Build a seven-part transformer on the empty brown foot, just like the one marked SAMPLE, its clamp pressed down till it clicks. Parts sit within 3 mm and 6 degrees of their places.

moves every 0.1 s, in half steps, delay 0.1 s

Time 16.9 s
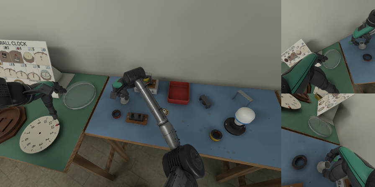C552 R463645358500600500424500565028t515525624i524569626m506568625r491540566l479539559e520620274 L412604328500600500508500400096t515512623i521394624m504394625r487393622l472396602e333571279

Rt500505500i500494500m500496501
Rt499505500i500494500m500495500
Rt499499500i500494500m500498500
Rt500503499i500498499m500498499
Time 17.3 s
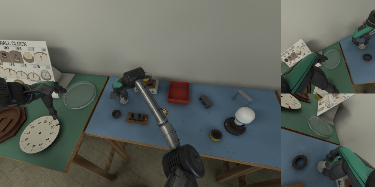C552 R463645358500600500424500565021t515528625i524564626m506564626r490540566l479539560e520620274 L412604328500600500508500400096t515512623i521394624m504394625r487393622l472396602e333571279

Rt501509497i499498498m500497498r500500498l500501498
Rt502514496i499497498m500496498r500500497l500500497
hold
R501496498i499494498m500495498r500500497l501500497
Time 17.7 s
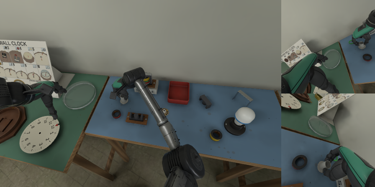C552 R463645358500600500424500565020t515529624i524564625m506564625r490540564l479539558e520620274 L412605328500600500508500400096t515512623i521394624m504394625r487393622l472396602e333571279

R501488498t501510498i499494499r500500497
R501478498500502500500l501501498
R506460492500510500500r500500497l500500498
R512446479500518500500
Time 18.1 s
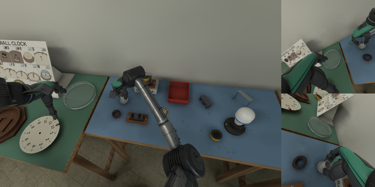C552 R463642358500600500425500566020t515529624i524564626m507564625r490540561l479540555e520619275 L412605328500600500508500400096t515512623i521394624m504394625r487393622l472396602e333571279

R529444452500534500500m499495498r500501497l500500498
R545452426500546500500
R554468413500552500500e551514431
R554480413498548499500r499501498l500501499e545512429
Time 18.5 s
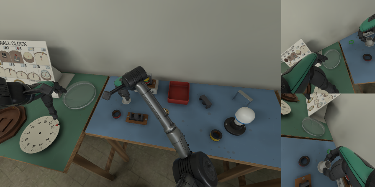C552 R470632347500600501443499582020t515529624i524564626m506564625r490541558l479540553e527619269 L412605328500600500508500400096t515512623i521394624m504394625r487393622l472396602e333571279

R546494425497540500500
R536502439497530500500
R523514460498518499500r500502499l500501499
R513520478498510499500
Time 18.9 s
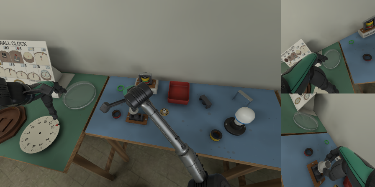C552 R479630333499600500467500594019t515529624i523564626m506564625r490541556l478541552e535621255 L412604328500600500508500400096t515512623i521394624m504394625r487393622l472396602e333571279

R506518492
R502512497498502499500
hold
R500502500
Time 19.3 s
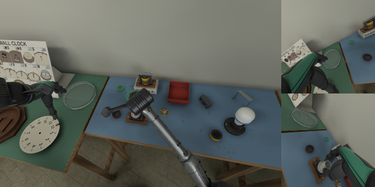C552 R480633331500600500470500595019t515529624i523564626m506564625r490543556l478541551e536622251 L412605328500600500508500400096t515512623i521394624m504394625r487393622l472396602e333571279

hold
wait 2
R501502498500500503500
R502504497501500506500
R502504497
